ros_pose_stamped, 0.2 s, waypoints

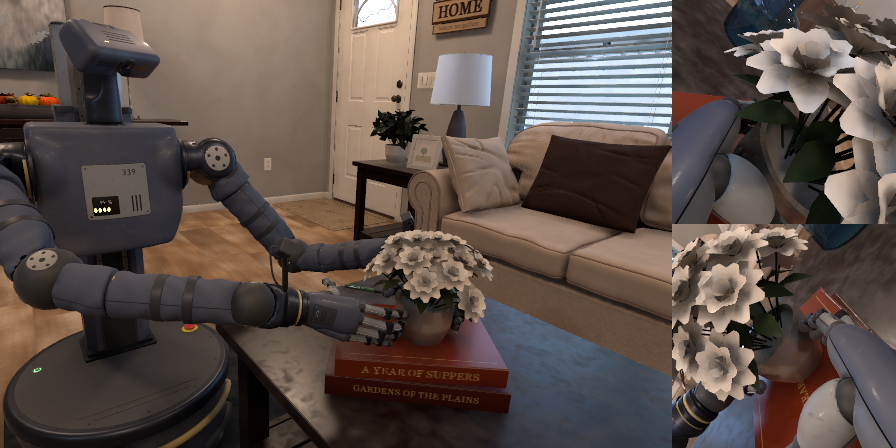R 577 324 141, -35 92 -17, 94 33 -13, 96, tips 15 -36 106, 21 130 107, 4 131 108, -13 131 104, -30 124 85. L 638 410 129, 48 -86 -18, -86 -50 9, 96, tips 15 22 118, 21 -113 120, 4 -113 122, -12 -114 117, -29 -110 98. Camera 1105 -159 484, -76 58 -27, 60 80 4
right_pose: {position: {x: 0.5765, y: 0.3242, z: 0.1409}, orientation: {x: -0.475, y: -0.598, z: -0.332, w: 0.553}}
right_gripper: {position: 0.0960}
right_thumb: {thumb_x: 0.0151, thumb_y: -0.0365, thumb_z: 0.1059}
right_index: {index_x: 0.0211, index_y: 0.1297, index_z: 0.1071}
right_middle: {middle_x: 0.0038, middle_y: 0.1307, middle_z: 0.1082}
right_ring: {ring_x: -0.0127, ring_y: 0.1311, ring_z: 0.1042}
right_little: {little_x: -0.0305, little_y: 0.1235, little_z: 0.0853}
left_pose: {position: {x: 0.6379, y: 0.4099, z: 0.1295}, orientation: {x: 0.681, y: -0.358, z: 0.537, w: 0.347}}
left_gripper: {position: 0.0960}
left_thumb: {thumb_x: 0.0153, thumb_y: 0.0216, thumb_z: 0.1178}
left_index: {index_x: 0.0209, index_y: -0.1130, index_z: 0.1201}
left_middle: {middle_x: 0.0040, middle_y: -0.1134, middle_z: 0.1218}
left_ring: {ring_x: -0.0125, ring_y: -0.1141, ring_z: 0.1173}
left_little: {little_x: -0.0286, little_y: -0.1101, little_z: 0.0983}

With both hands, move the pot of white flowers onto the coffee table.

right_pose: {position: {x: 0.5773, y: 0.3286, z: 0.1409}, orientation: {x: -0.472, y: -0.600, z: -0.331, w: 0.555}}
right_thumb: {thumb_x: 0.0151, thumb_y: -0.0364, thumb_z: 0.1059}
right_index: {index_x: 0.0211, index_y: 0.1289, index_z: 0.1080}
right_middle: {middle_x: 0.0038, middle_y: 0.1309, middle_z: 0.1081}
right_ring: {ring_x: -0.0126, ring_y: 0.1303, ring_z: 0.1051}
right_little: {little_x: -0.0310, little_y: 0.1248, little_z: 0.0835}
left_pose: {position: {x: 0.6383, y: 0.4104, z: 0.1298}, orientation: {x: 0.681, y: -0.359, z: 0.536, w: 0.346}}
left_thumb: {thumb_x: 0.0153, thumb_y: 0.0181, thumb_z: 0.1198}
left_index: {index_x: 0.0209, index_y: -0.1094, index_z: 0.1222}
left_middle: {middle_x: 0.0040, middle_y: -0.1078, middle_z: 0.1247}
left_ring: {ring_x: -0.0125, ring_y: -0.1101, ring_z: 0.1203}
left_little: {little_x: -0.0280, little_y: -0.1037, little_z: 0.1020}
